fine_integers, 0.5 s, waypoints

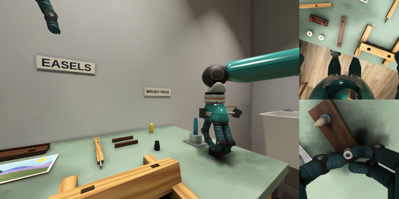R 246 -459 20, 1 0 -100, -72 70 -1, 4, tips 0 -13 129, 12 11 131, -12 6 130. L 439 -15 325, 0 0 -100, 0 -100 0, 126, tips 0 75 145, 12 -74 147, -12 -74 147. Base. Camera 158 -65 182, 69 -73 -1, -73 -69 0
24588,-45873,1960,-12189,28919,-85,448,0,-1301,12943,1151,1089,13052,-1152,625,13028,43923,-1527,32549,31415,1,2,12610,0,7514,14545,1152,-7403,14656,-1151,-7403,14656,0,0,0

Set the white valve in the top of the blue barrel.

24616,-45914,4292,-12189,28918,-86,5,0,-1029,12835,1151,730,12920,-1152,717,12937,43917,-1521,32551,31415,1,2,12610,0,7514,14545,1151,-7403,14656,-1152,-7404,14656,-26,8,0
